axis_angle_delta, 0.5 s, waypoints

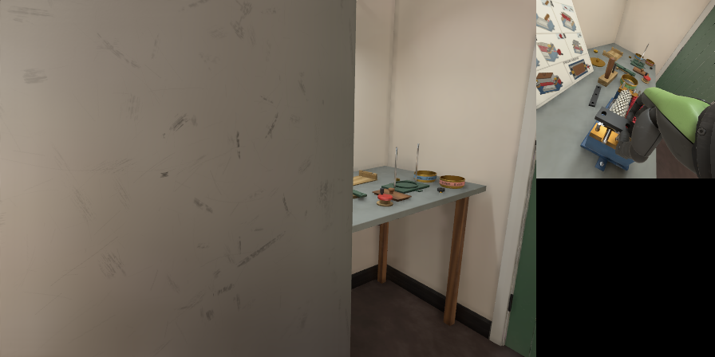R 501 -640 139, 15 -8 -99, -28 -96 3, 10, tips 18 30 106, 17 64 108, 6 45 63, -10 43 56. Base. Camera -244 41 438, 70 -67 -25, -70 -72 -5

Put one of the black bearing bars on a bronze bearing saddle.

position: 0.0 0.1 -1.1; rotation: -0.50 -0.30 0.81 0.2; gripper: 0.0; thumb: 0.0 0.7 -0.3; index: 0.1 -0.7 -0.3; middle: 0.0 0.0 0.1; ring: 0.0 0.0 0.0
base: 0.0 0.0 0.0
